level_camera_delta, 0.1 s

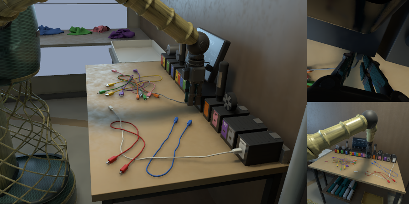R 168 470 1021, -1 100 0, 22 0 -97, 24. Base. Camera 523, 1 43 90, 100 -2 0

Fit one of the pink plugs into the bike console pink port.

R495483500500502500500
